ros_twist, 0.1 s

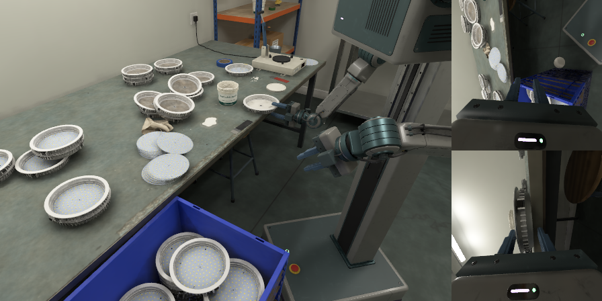R 146 -506 763, 71 -70 0, 0 0 -100, 46. L 286 119 941, 41 -58 -71, -41 58 -71, 26. Camera 607 657 1412, -15 -79 -59, -98 19 -1

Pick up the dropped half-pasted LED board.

right_twist: {linear: {x: -0.073, y: 0.075, z: 0.001}, angular: {x: 0.00, y: 0.00, z: 0.00}}
right_gripper: {position: 0.046}
left_twist: {linear: {x: 0.000, y: 0.000, z: 0.000}, angular: {x: 0.00, y: 0.00, z: 0.00}}
left_gripper: {position: 0.026}
